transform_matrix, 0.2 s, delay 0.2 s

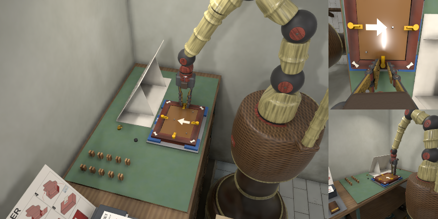R 420 -208 67, 1 0 -100, 96 -29 1, 24. Base. Camera 576 845 1035, -3 -72 -69, -100 7 -3
matrix: 0.289 0.957 0.010 0.420 0.957 -0.289 0.005 -0.208 0.008 0.008 -1.000 0.067; gripper: 0.024
base: 0.000 0.000 0.000

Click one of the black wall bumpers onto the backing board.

matrix: 0.380 0.925 0.005 0.420 0.925 -0.380 0.002 -0.234 0.004 0.004 -1.000 0.095
